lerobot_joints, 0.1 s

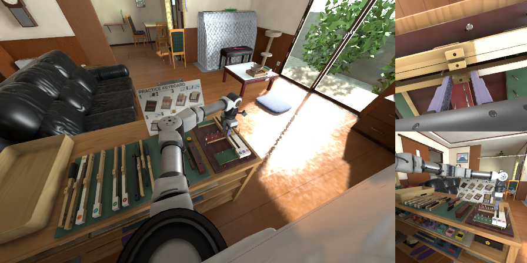R joints 5 85 92 72 94 87 13, 711 -405 75, 0 0 -100, -100 0 0, 35. Torso joints 635. Base. Camera 245 -30 667, 65 -25 -72, -37 -93 0
{"j1.pos": 4.6, "j2.pos": 84.8, "j3.pos": 91.7, "j4.pos": 71.8, "j5.pos": 94.2, "j6.pos": 86.9, "j7.pos": 13.3, "grip.pos": 31, "t1.pos": 634.6, "forward.pos": 0.0, "left.pos": 0.0, "turn_left.pos": 0.0}

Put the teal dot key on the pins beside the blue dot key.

{"j1.pos": 2.6, "j2.pos": 86.7, "j3.pos": 90.6, "j4.pos": 74.5, "j5.pos": 92.9, "j6.pos": 88.6, "j7.pos": 12.7, "grip.pos": 34, "t1.pos": 634.7, "forward.pos": -0.1, "left.pos": 0.0, "turn_left.pos": 0.0}
